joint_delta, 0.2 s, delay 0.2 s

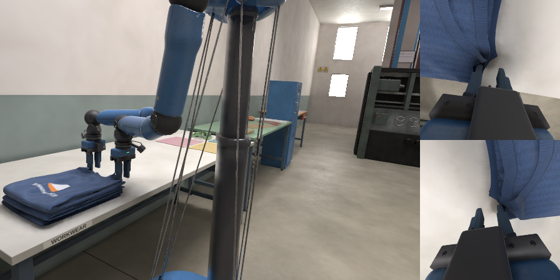R joints 3 7 80 1 -86 -148, 475 -228 867, 1 2 -100, 57 82 2, 30. L joints -54 8 77 -1 -86 20, 320 -107 867, 2 2 -100, -57 -82 -3, 32. Torso joints 840. Base. Camera 95 977 1266, -12 -97 -20, -99 11 7

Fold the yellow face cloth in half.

R499496519470469507500 L502503510533497496500 B500500500
